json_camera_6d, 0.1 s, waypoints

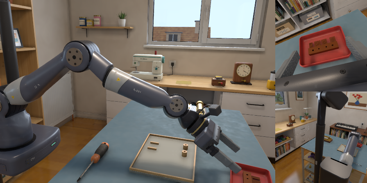R 282 190 611, 75 64 -17, -40 24 -89, 103. Base. Camera 422, 2 -97 -26
{"arm": {"position": [0.282, 0.190, 0.611], "rotation": [0.529, -0.730, -0.433, -0.399, 0.237, -0.886], "gripper": 0.103}, "base": [0.000, 0.000, 0.000]}

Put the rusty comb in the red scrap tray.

{"arm": {"position": [0.231, 0.146, 0.615], "rotation": [0.530, -0.726, -0.438, -0.399, 0.243, -0.885], "gripper": 0.103}, "base": [0.000, 0.000, 0.000]}
